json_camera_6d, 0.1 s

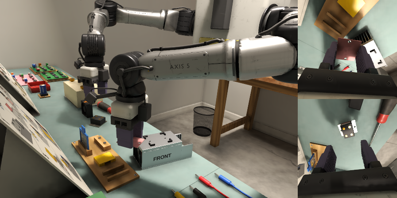R -192 -19 773, -3 94 33, 47 -28 84, 56. L -46 95 531, -3 94 33, 39 -30 87, 43. Camera 368, 3 -94 -34
{"right": {"position": [-0.192, -0.019, 0.773], "rotation": [-0.882, -0.184, 0.435, 0.471, -0.278, 0.837], "gripper": 0.056}, "left": {"position": [-0.046, 0.095, 0.531], "rotation": [-0.920, -0.157, 0.360, 0.391, -0.296, 0.871], "gripper": 0.043}}

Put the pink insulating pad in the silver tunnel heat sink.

{"right": {"position": [-0.192, -0.019, 0.774], "rotation": [-0.882, -0.184, 0.434, 0.471, -0.278, 0.837], "gripper": 0.056}, "left": {"position": [-0.032, 0.088, 0.539], "rotation": [-0.970, -0.108, 0.218, 0.242, -0.316, 0.917], "gripper": 0.039}}
